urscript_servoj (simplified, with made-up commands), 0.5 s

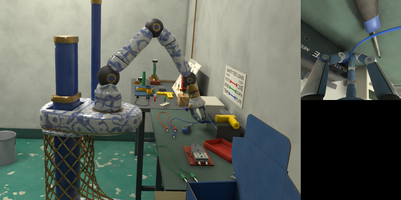R joints -33 37 -12 112 20 12 -108, 540 192 44, 34 9 -94, -39 92 -5, 2, tips 0 -13 143, 3 4 144, -7 7 145. Torso joints 527. Base. Camera 518 -1493 573, -16 96 -25, 98 17 5
servoj([-0.5807, 0.6525, -0.2162, 1.9521, 0.3526, 0.2034, -1.8794])
rq_move(251)
set_thumb([0.000, -0.013, 0.143])
set_index([0.003, 0.004, 0.144])
set_middle([-0.007, 0.007, 0.145])
set_torso([0.527])
set_base([0.000, 0.000, 0.0000])

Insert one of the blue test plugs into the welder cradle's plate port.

servoj([-0.5810, 0.6193, -0.2083, 1.9981, 0.3454, 0.1747, -1.8823])
rq_move(206)
set_thumb([0.000, -0.021, 0.147])
set_index([0.020, 0.011, 0.146])
set_middle([-0.019, 0.011, 0.147])
set_base([0.000, 0.000, -0.0003])
